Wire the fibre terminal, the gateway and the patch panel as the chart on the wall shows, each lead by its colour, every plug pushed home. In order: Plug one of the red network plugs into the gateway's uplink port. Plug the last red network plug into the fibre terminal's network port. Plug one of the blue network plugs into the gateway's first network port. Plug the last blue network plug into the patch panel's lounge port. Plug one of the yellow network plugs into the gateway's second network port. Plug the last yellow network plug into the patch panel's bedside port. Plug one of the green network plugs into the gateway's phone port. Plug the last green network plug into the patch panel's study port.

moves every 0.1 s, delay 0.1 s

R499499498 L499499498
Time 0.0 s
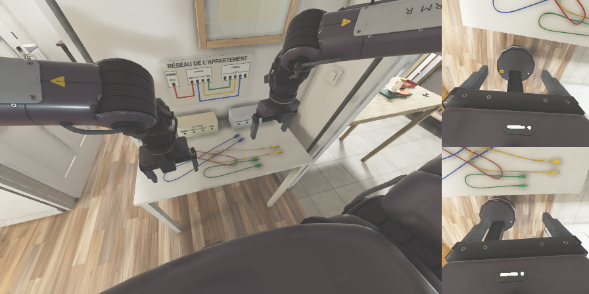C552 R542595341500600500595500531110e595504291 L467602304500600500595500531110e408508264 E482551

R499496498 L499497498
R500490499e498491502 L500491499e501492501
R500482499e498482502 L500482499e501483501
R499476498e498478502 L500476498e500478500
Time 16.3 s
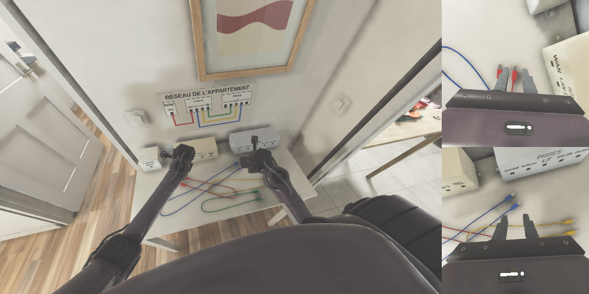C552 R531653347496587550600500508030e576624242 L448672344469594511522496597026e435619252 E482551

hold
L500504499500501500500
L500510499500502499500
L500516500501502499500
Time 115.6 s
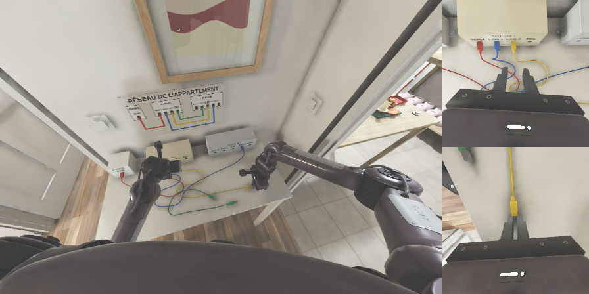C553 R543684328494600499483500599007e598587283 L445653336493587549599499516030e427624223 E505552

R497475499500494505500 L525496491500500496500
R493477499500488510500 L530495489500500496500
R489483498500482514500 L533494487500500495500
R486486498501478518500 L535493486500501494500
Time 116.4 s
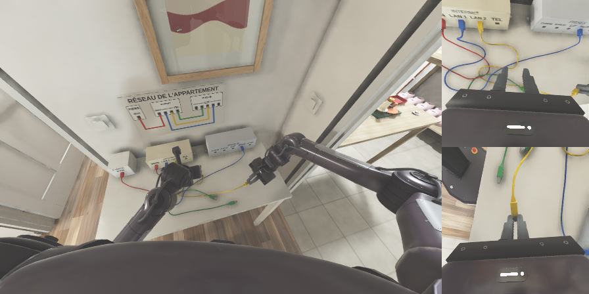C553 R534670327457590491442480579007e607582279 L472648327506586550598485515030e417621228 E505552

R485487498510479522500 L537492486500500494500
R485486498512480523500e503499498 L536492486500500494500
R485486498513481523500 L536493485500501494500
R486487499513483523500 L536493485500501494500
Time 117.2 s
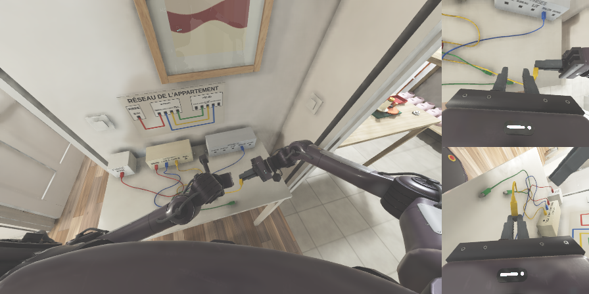C553 R522659326416551483446420526007e608584276 L504643317521584550594468514030e412619252 E505552

R493492499510494512500 L533505495500501495500
R495494499507496509500 L525505496500501496500
R496496499504498506500 L516503496
R497498498 L507500497
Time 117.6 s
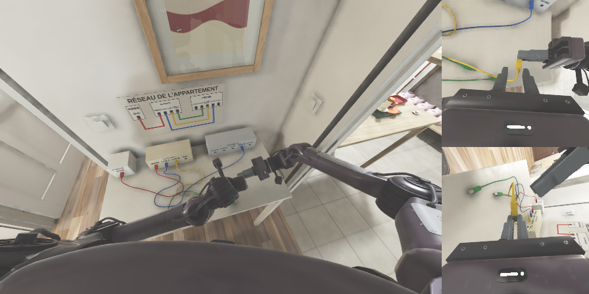C553 R520656327409538481459409511007e607585277 L516646315527583550592462513030e418621259 E505552

L501499498500500499500
hold
hold
hold
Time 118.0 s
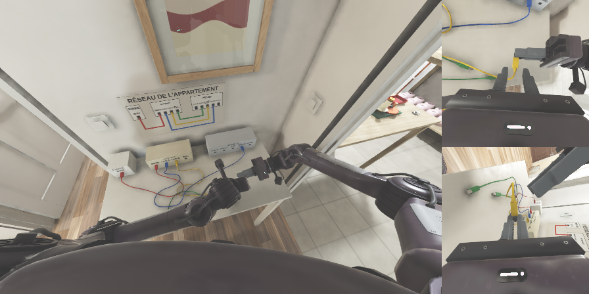C553 R519656326409537482460409511007e607586277 L518646315528582550591461513030e420621260 E505552

hold
L501504502
L502508504
L504511506500501500500
L505514508
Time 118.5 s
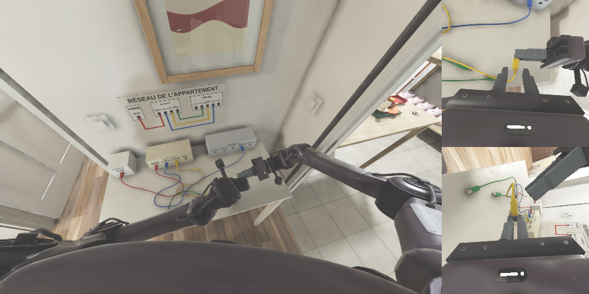C553 R519656326409537482460409511007e607586277 L518648316528582550591462513030e421621258 E505552

L504514507
L503510506
L502508504
L501505502
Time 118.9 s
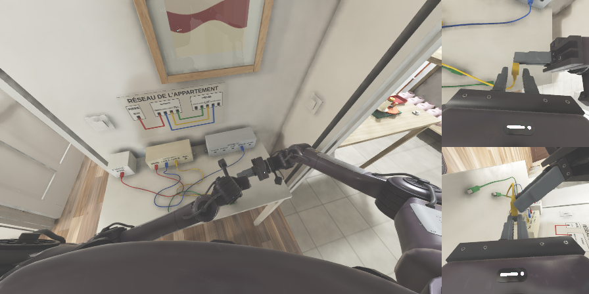C553 R519656326409537482460409511007e606586277 L520653320528582549592462512030e424623256 E505552

L500502501
hold
hold
L499499499500500500470
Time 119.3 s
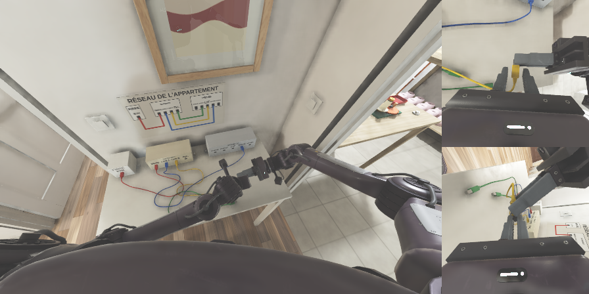C553 R519656326409537482460409511007e606586277 L521655321528582549592462512030e425624255 E505552

hold
hold
hold
hold
hold
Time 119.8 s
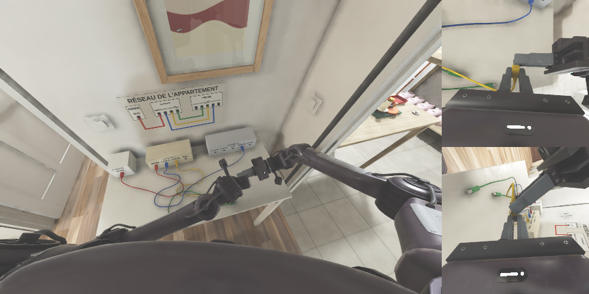C553 R519656326409537482460409511007e606586277 L521655321528583549592462512014e425624255 E505552

hold
hold
R499499499500500500515
R499499499500500500513
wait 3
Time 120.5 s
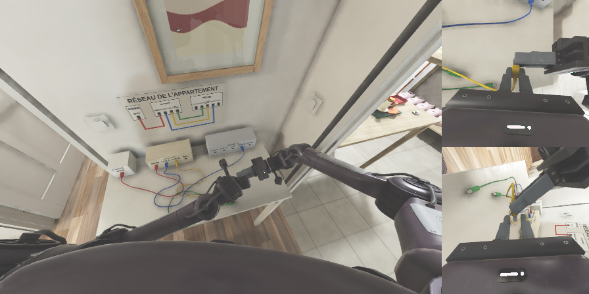C553 R519656326409537482460409511022e606586277 L521655321528583549592462512014e425624255 E505552

hold
R502498500
R507496503
R515493506501499500500
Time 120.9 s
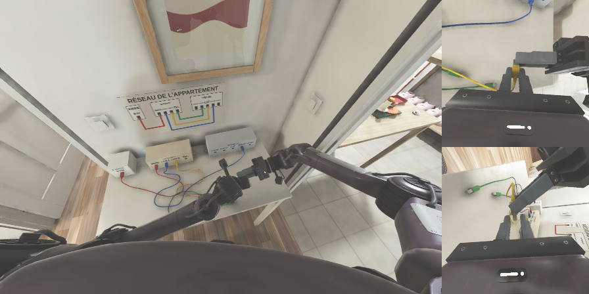C553 R520655327409537482460409511020e607586277 L521655321528583549592462512014e425624255 E505552

R524491509503499499500 L500500501
R528491509508499495504 L500502506500499502500
R526495504514498491500 L500504512500498504500
R523498500519496487503 L501505518501498505500
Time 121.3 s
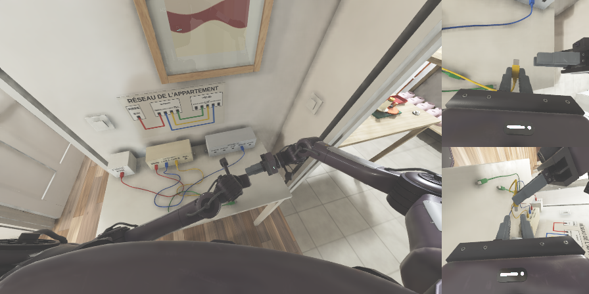C553 R531652331411543484456410502020e609580277 L521656323526583549592464513014e426624256 E505552

R522501497523494484500 L501506522501498506500
R521502496524492483500 L500507523501497507500
R520502496524491482500 L500507524502497507500
R520502496523490480500 L500507524502497507500
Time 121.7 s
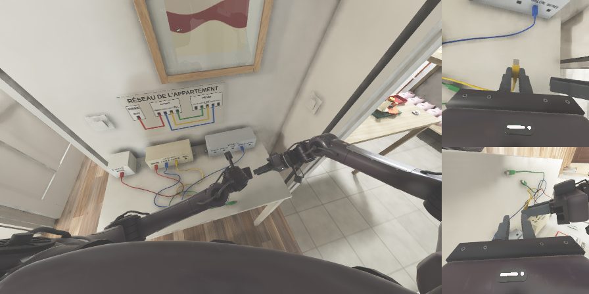C553 R541653330426567495438428468023e617572271 L521659333515584551595473516014e432623264 E505552

R521501496522489480500 L500507524501497507500
R522501495521489480504 L501506524501497507500
R522501495520488479500 L500506524502497507500
R522500496518487478505 L500507524502497507500
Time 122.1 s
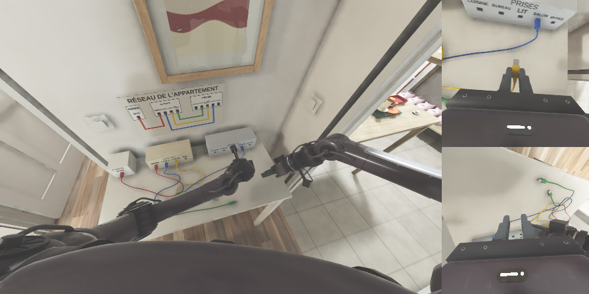C553 R551654328449585510430465438023e623566264 L522663344503584553596483520014e439620273 E505552

R522499497517487477500 L500507524501498507500
R522499497516487476500 L501507524501498507500
R522499496515486476500 L501507524502497506500
R522499496514486476500 L500508523502497506500
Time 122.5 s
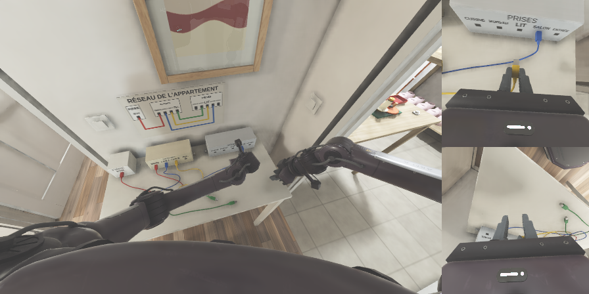C553 R561654327477594526440507420028e625562260 L523667355492583555597494524014e448616280 E505552

R522498496512487475500 L499510523501498505500
R521497496511488476505e499496503 L498514521501499504500
R519497497509489477500e498497505 L496519519e517492506
R515497498507491481500 L495518516
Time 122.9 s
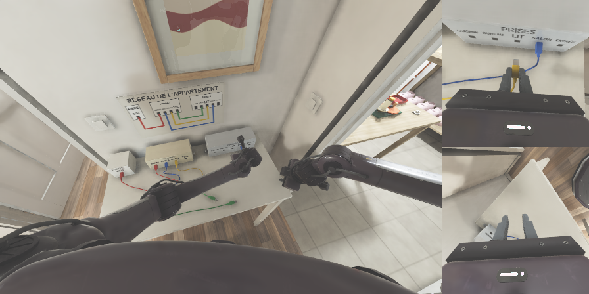C553 R571653326504591541465540415028e626560258 L522672366484581556596501527014e457612284 E505552

R509498497504494486500 L496512510
R505499497502497492497 L498507504
R501499499501499497500
hold
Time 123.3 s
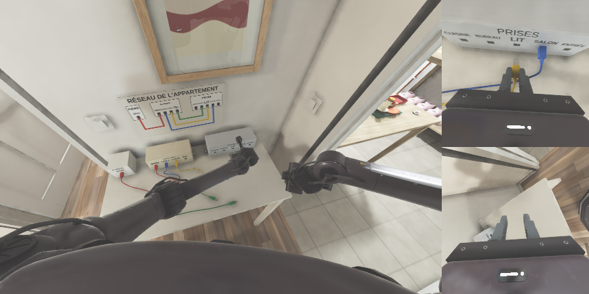C553 R575653326516587547480550415033e626561259 L522678370484581556596500527014e460610285 E505552

hold
L498499499
R499499499
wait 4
R498499499
L498498500
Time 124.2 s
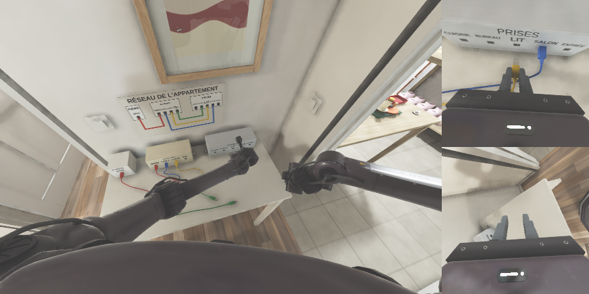C553 R575653326516587547480550415030e625561260 L521678370484581556596500527014e460610285 E505552

hold
hold
hold
L498499503
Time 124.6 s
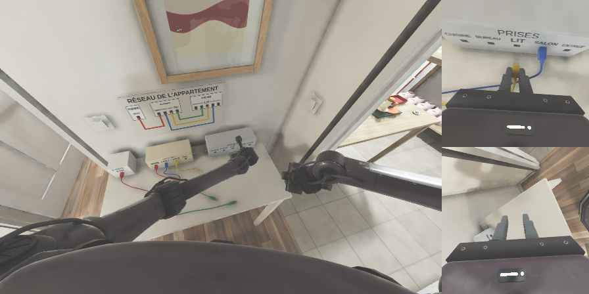C553 R575653326516587547480550415030e625561260 L521678370484581556596500527014e460610285 E505552

L496499507501500500500
L495498511
R499499499 L495498513501500500500
L496498511
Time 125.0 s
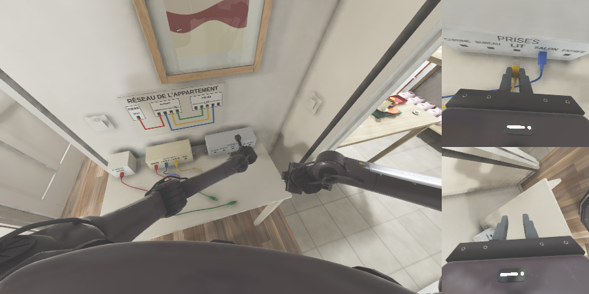C553 R575653326516587547480550415030e625561260 L520678374484581557596500527014e461609286 E505552

L496498507
L497498506
L497499506
L497499506
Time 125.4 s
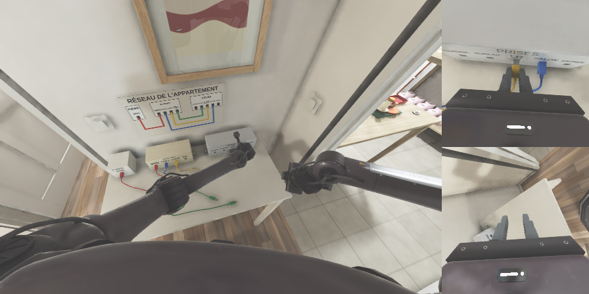C553 R575653326516587547480550415030e625561260 L519677378484581557596500527014e463607288 E505552

L496499508
L496499507
L496499507
L497499507
